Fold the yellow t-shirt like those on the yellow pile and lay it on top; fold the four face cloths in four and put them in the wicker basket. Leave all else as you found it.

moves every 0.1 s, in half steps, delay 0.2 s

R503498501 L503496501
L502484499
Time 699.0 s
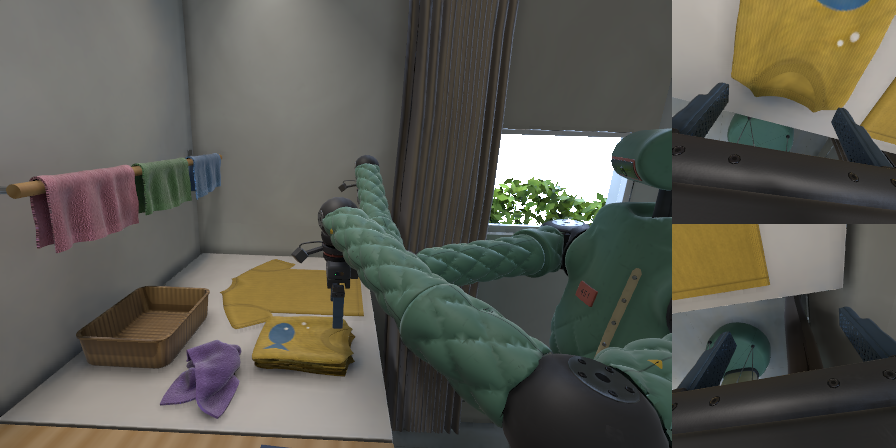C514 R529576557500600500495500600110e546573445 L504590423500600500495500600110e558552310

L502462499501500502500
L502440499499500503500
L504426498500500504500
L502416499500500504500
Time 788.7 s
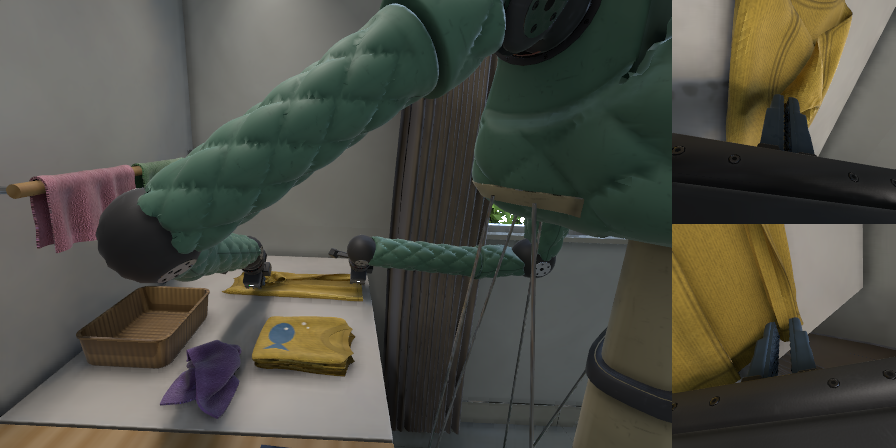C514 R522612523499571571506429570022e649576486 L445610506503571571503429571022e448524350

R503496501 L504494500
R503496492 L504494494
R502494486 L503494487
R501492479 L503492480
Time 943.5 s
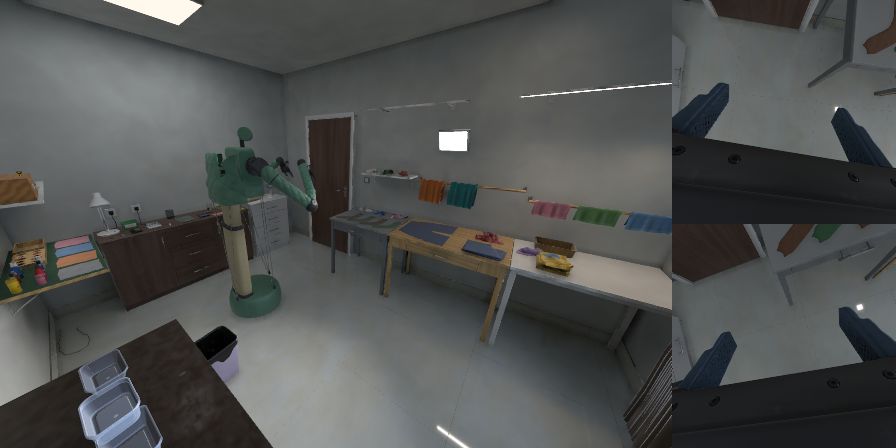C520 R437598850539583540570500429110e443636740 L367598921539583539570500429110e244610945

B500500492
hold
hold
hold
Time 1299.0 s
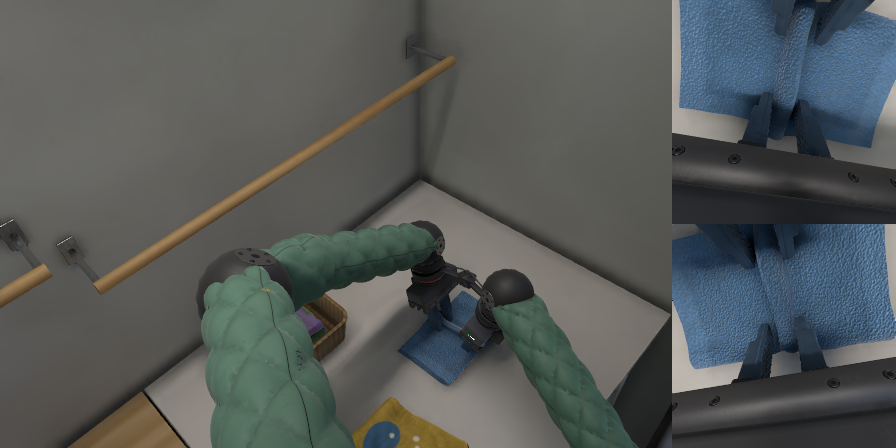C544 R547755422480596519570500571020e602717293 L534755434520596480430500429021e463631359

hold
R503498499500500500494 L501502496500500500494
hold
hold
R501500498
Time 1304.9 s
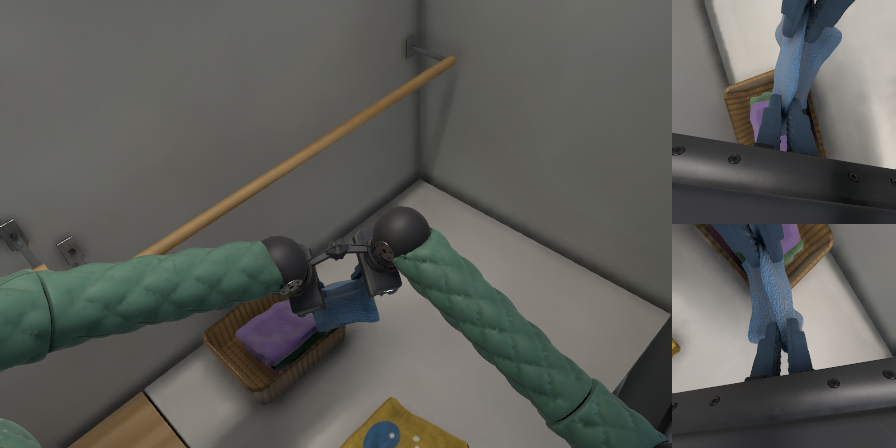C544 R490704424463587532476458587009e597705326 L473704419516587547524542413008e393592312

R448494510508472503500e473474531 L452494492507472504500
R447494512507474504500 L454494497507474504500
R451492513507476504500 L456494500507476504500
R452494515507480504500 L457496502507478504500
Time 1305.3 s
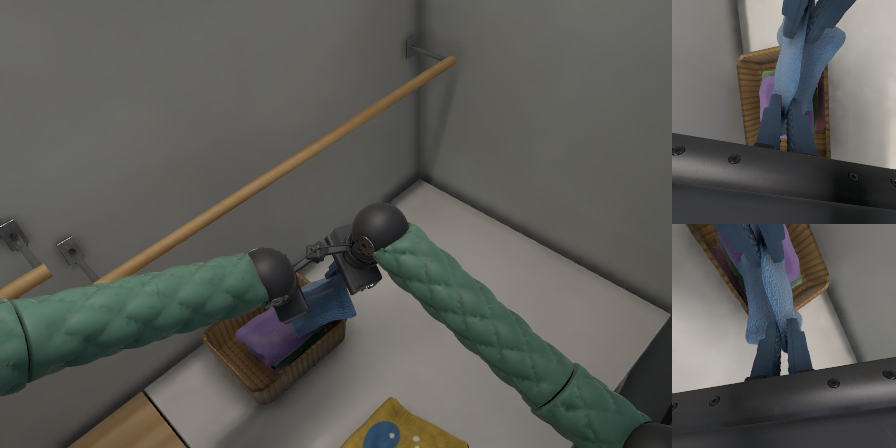C544 R477703426455585528459453578009e593699333 L462703418503585553541547422008e388596304

R456494519507482504500 L460494505505480504500
R457494519505484504500 L463496511505484504500
R461494521505486504500 L466496514505486504500e506508508
R464496524505488504500 L467498516505488504500e508508513
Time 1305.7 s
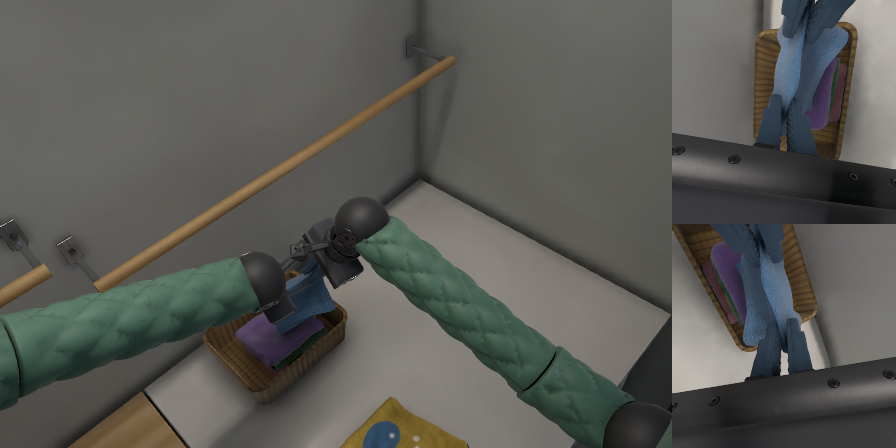C544 R468703429449583525451449571009e590696337 L454703419495583556549551429008e387598301

R466500526503488503500 L468498519503488503500e509508516
R466502526503490503500 L468502521503490503500e509510516
R468502527504492501500 L469502523503492503500
R469506528504494501500 L471506524503492503500
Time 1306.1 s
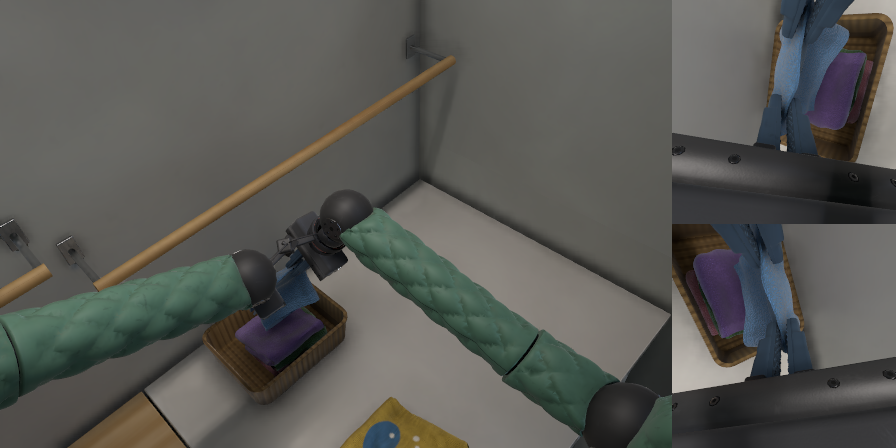C544 R460703434446581522447446565008e585691342 L446704423489581557553554434008e387599301

R471506528503494503500 L473506523504492501500
R472506526503496503500 L473508523504494501500
R475506525503496503500 L474508521503496503500
R477506524504496501500 L476508519501496503500
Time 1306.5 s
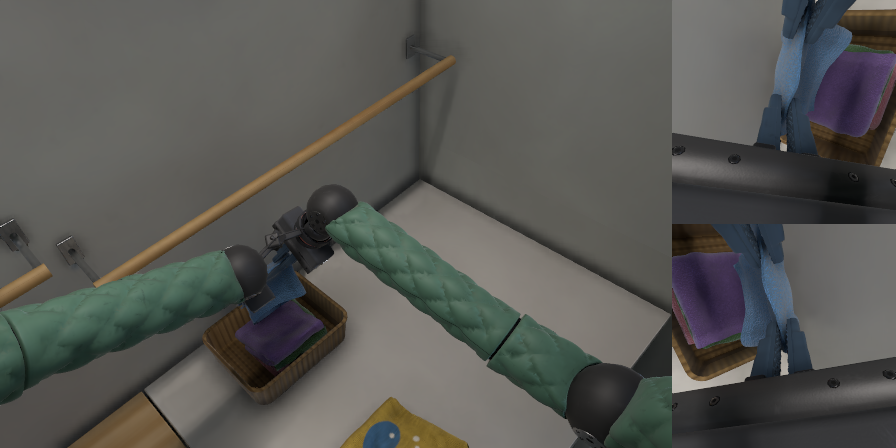C544 R453706440444580521444444562008e579685346 L440706429485580558556555438008e388600303

R482506521 L481506519501496503500
R489502513 L488500511
hold
hold
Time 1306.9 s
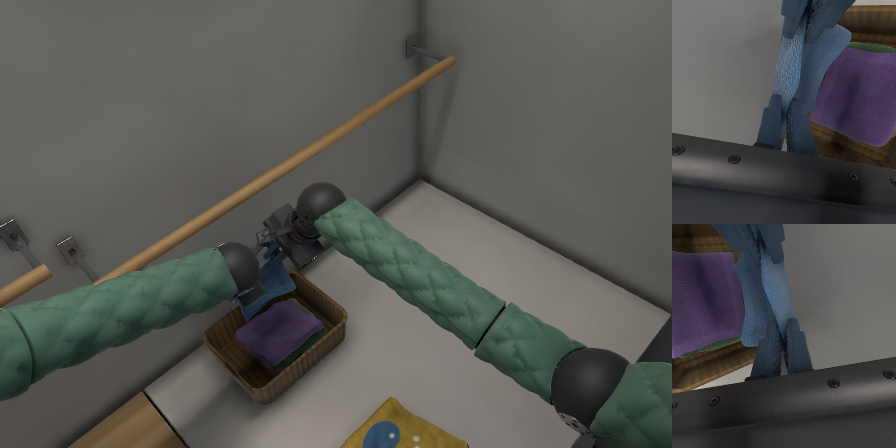C544 R448708445443579521444443560008e575680349 L435708433483579558556557440008e389602304

hold
hold
hold
L501498498
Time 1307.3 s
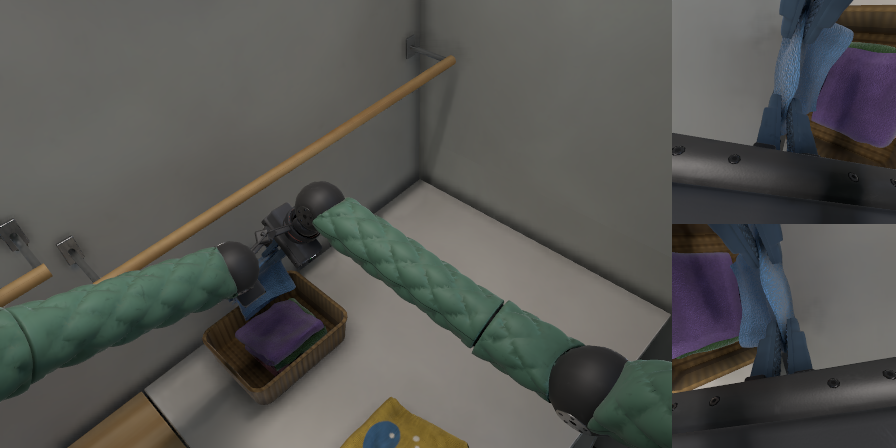C544 R447707445443579521444443560008e574680349 L435708433482579559556557440008e389602305

hold
hold
hold
hold
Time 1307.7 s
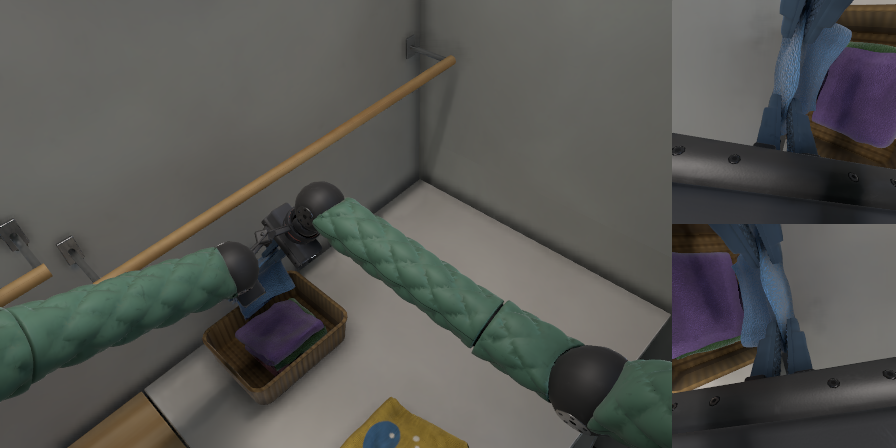C544 R447708446443579521444443560008e574680349 L434708434482579559556557440008e389602305

hold
R505496498
hold
hold
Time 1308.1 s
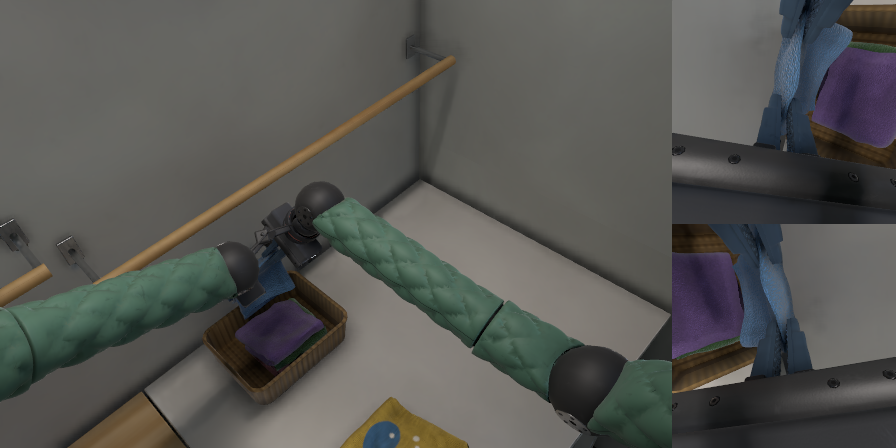C544 R447708446443579521444443560008e574680349 L435708434482579559556557440008e389602305

R499498504 L497498503
R492500510501498503500 L490500509502498501500e511502518
R489502515 L487502513
R491504514502500501500 L489504513501500503500
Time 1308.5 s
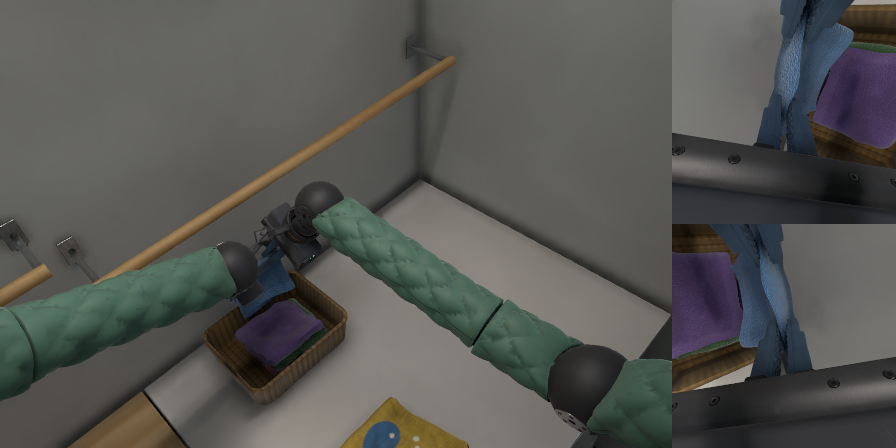C544 R447708446442579521444443560008e574679350 L434708434482579559556557440008e390602305

R492504510 L490506509501500503500
R496508505502500501500 L494508504
R502510501 L501510498
R506512496 L506512494
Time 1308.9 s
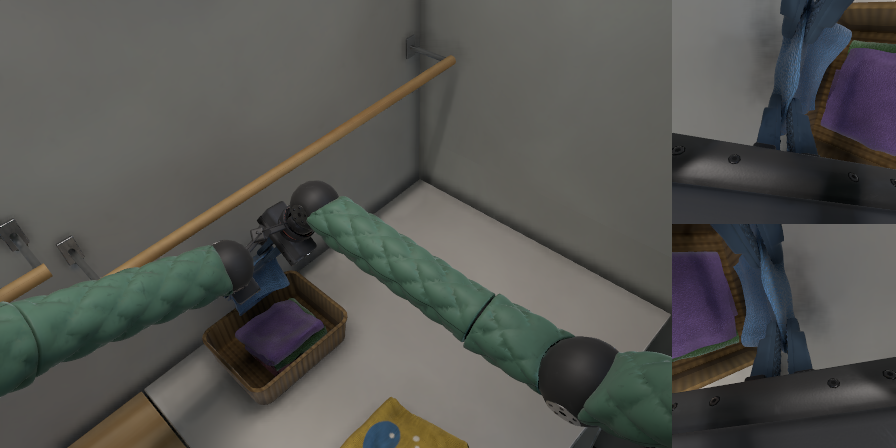C544 R444710449442578521444442559008e570676351 L431711437482578559556558440008e391603307

R512518489 L510516489
R515520486500500500500 L513520486
R518522485499500497500 L515522482499500497500
R518518485499500497500 L517520482
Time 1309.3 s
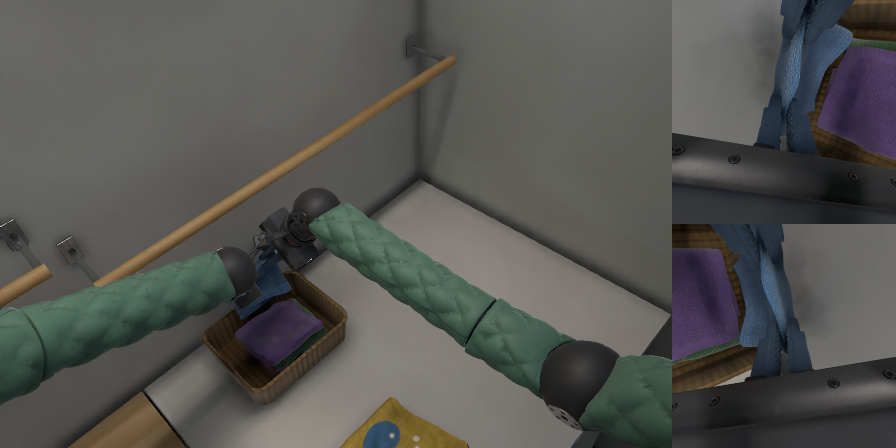C544 R445714448441578521444442559008e572679350 L432714436482578559556558440008e391605307

R518518483499500497500 L517518482499498497500
R519518481497500497500 L517518481496498499500
R520516479497500497500 L518516479497500497500
R522514480497500497500 L520516477497500497500
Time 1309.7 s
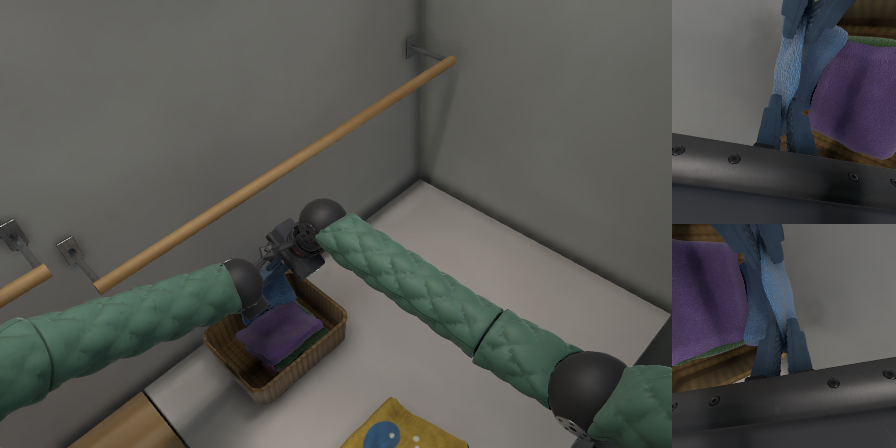C544 R448718445443580521443444560008e574681348 L435719433483579558557556440008e391607307

R522514480497500497500e493498496 L520516477497500497500e510508514
R522514480495498496500e491496495 L520514477495498496500
R520514479495498496500e494496498 L520514479495498496500
R522514480498500495500 L520514479495500496500
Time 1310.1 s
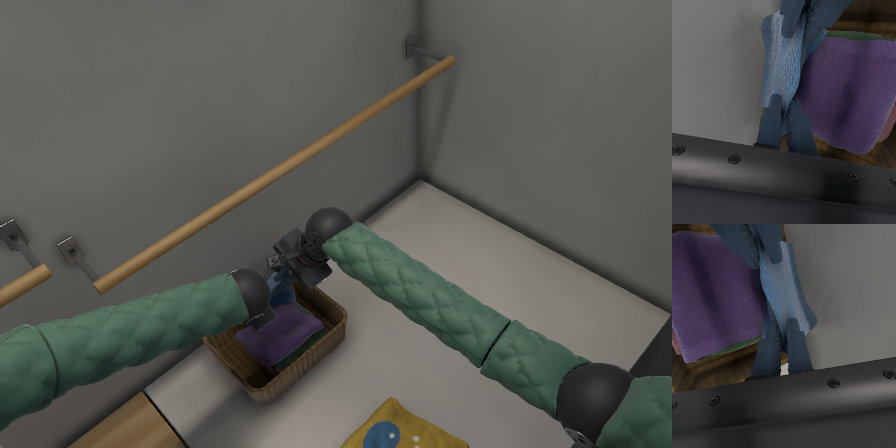C544 R452722441445581518442447562008e576685346 L439723429485581556558553438008e392609307

R522514480498500495500 L520514479495500496500
R522512480495500496500 L520512477496498494500
R521512482495500496500 L520512477496498494500
R519512481496500494500 L518512479495500496500
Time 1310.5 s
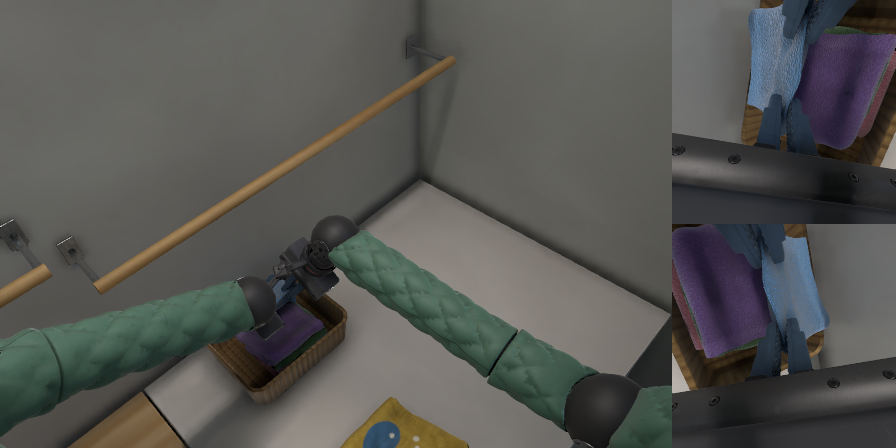C544 R455726437447583516440450563008e579687343 L442726425487584553559549437008e392610307

R519512481496500494500 L517512481495500496500
R518510483496500494500 L517510482495500496500
R518508483495500496500 L517508482495500496500
R516506484495500496500 L517508482495500496500
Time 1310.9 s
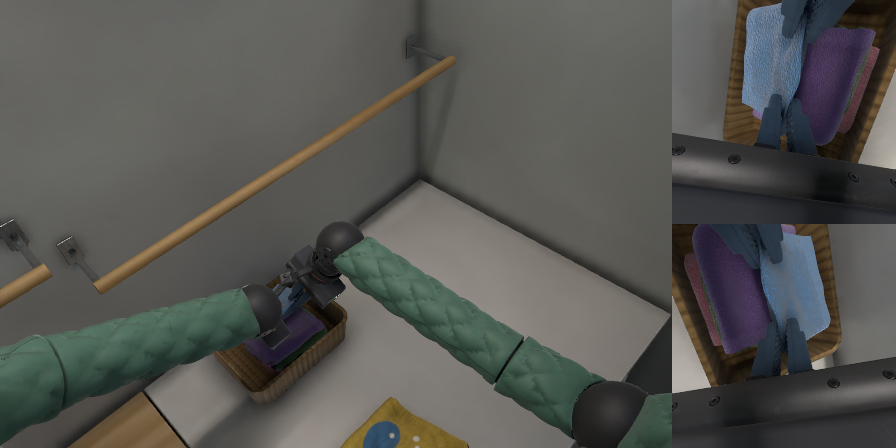C544 R459730433450586513439455565008e582690341 L446730421490586551561545435008e392611306

R515508486496500494500 L514508484495500496500
R515508486496500494500 L513508486495500496500
R515506488496498494500 L513506486495500496500
R512504489 L511504487495500496500
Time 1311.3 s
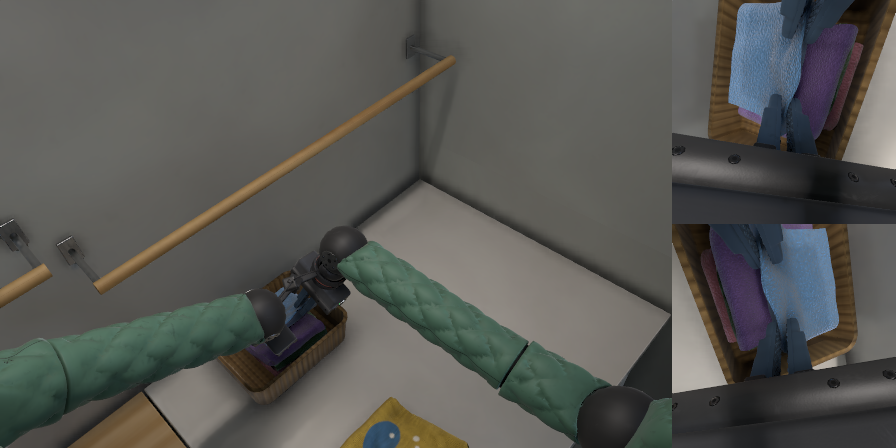C544 R462732430453588510438459566008e583691340 L449732419493587548562541434008e392612306

R509500492499500497500 L507500492
hold
hold
hold
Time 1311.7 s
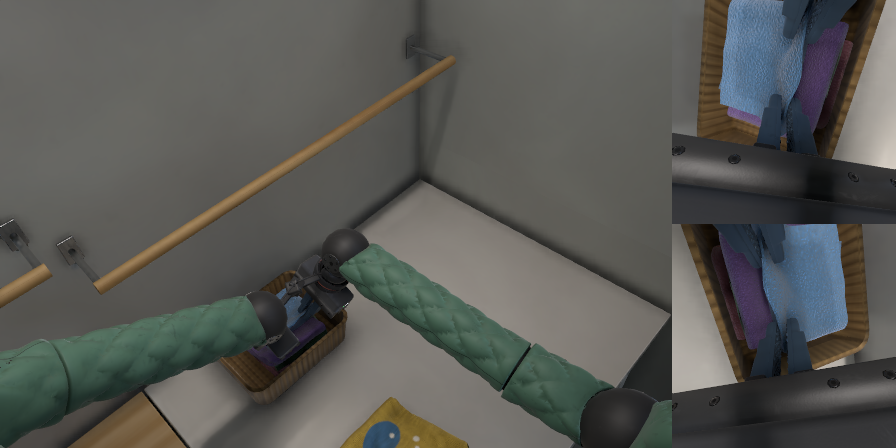C544 R463733429454588509437461567008e584692340 L450733417495588546563539433008e392612306

L501498496
hold
R503498499 L503498497
R505500498501500503500 L504500495501498503500
R506502496503500503500 L504502493505498504500
R508504496505500504500 L506504494505500504500
R506502496507500504500 L506504494504500506500
R506504496506500506500 L506504494504500506500
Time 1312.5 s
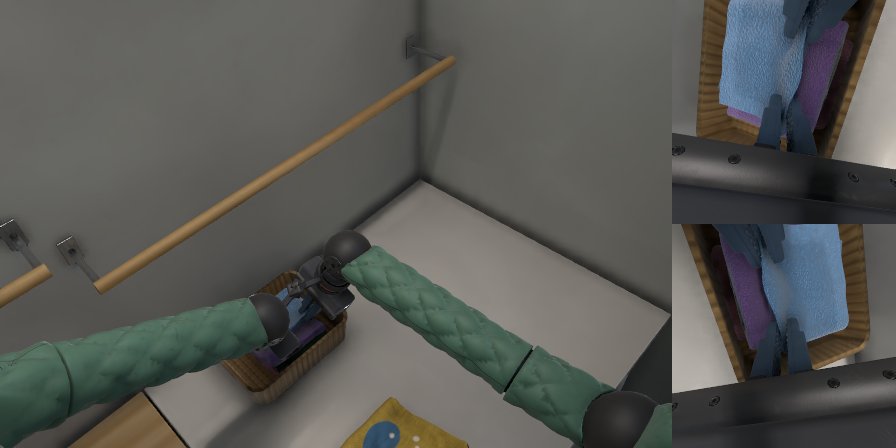C544 R463734429453588509437459566008e585693339 L450734417493588548563541434008e392614306

L504504495
hold
R503496499 L501498496
hold
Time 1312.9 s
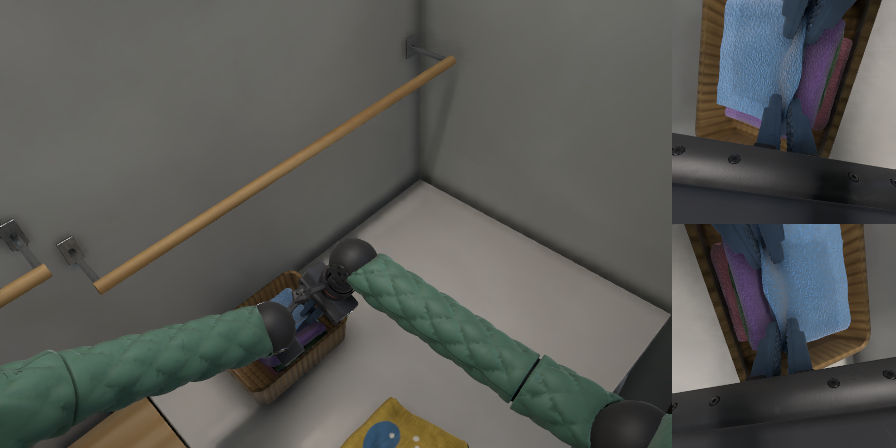C544 R464735428450586512439455565008e587695337 L451735416491586550561545435008e393616306

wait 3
R502496501500500500506 L500496500500500500510
R499494504500500500522 L497494501500500500522e509498516
R496490507 L494490504
R493488508 L493488508
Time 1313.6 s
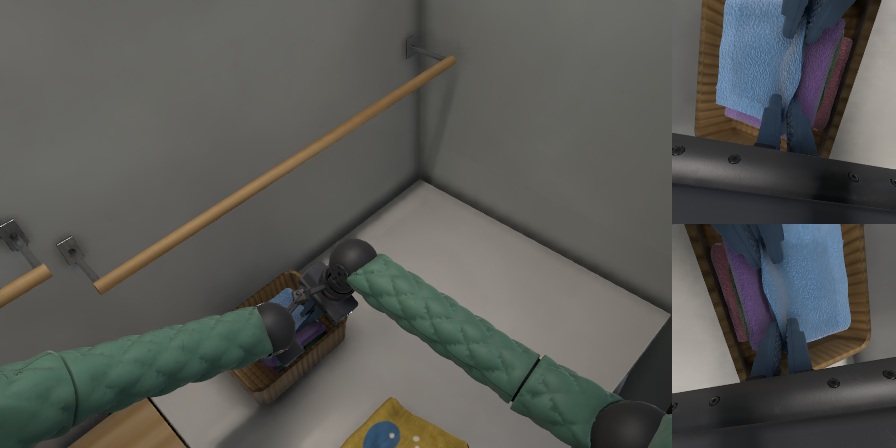C544 R464735428450586512439455565013e587695337 L451735416491586550561545435008e393616306

R494492504
R500492500 L501492503
R506486496 L506486496
R511476493 L508476490
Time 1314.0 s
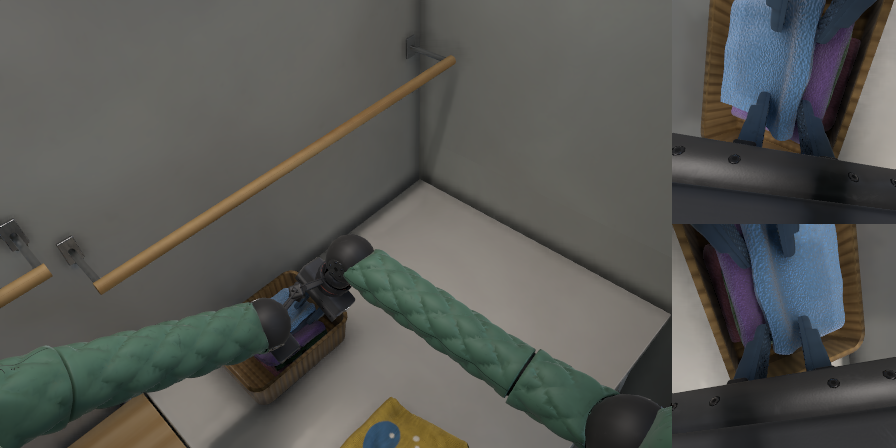C544 R462734430450586512439455565030e585693338 L449734418491586550561545435030e393614306

R516466491 L510468484
R518462489 L509464480
R520462490 L509462480
R518460489 L511460480
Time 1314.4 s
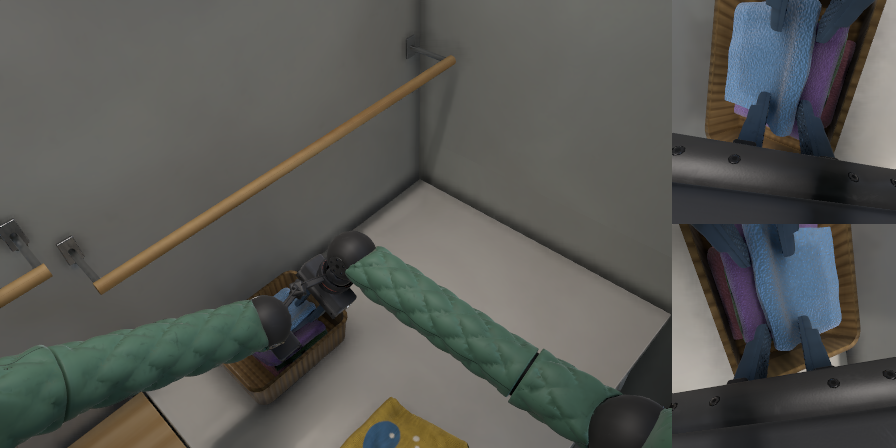C544 R464729429450586513439455565030e588694338 L450730416491586550561545435030e391612304

R518462489e499498504 L513460481e496482501
R518462489e497498503 L510462482
R517468489 L508466484
R513470492 L507472485
